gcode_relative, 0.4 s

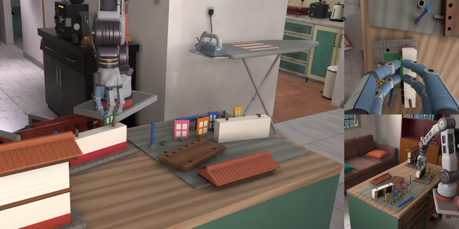R 501 -350 144, 1 0 -100, 93 -37 1, 2, tips 18 -9 146, 18 9 147, -18 9 146, -18 -9 146. Base. Camera 1217 -1428 603, -39 86 -34, 90 43 5

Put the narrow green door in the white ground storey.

G91 G1 X-0.5 Y-0.2 Z-22.5 A0.0 B0.0 C0.0 S0.0
